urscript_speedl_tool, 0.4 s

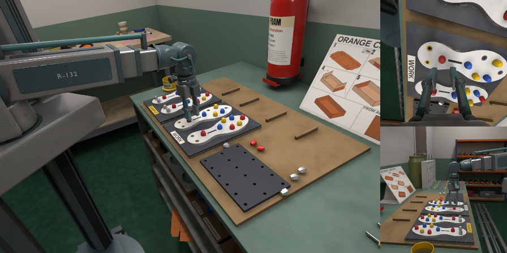R -49 448 786, 1 100 1, 73 -1 68, 28. Base. Camera 525, -7 54 84, 99 12 0

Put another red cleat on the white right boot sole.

speedl(in_tool([-0.232, 0.026, -0.011, -0.03, -0.02, -0.58]), a=5)
rq_move(170)
set_base([0.000, 0.000, 0.000])
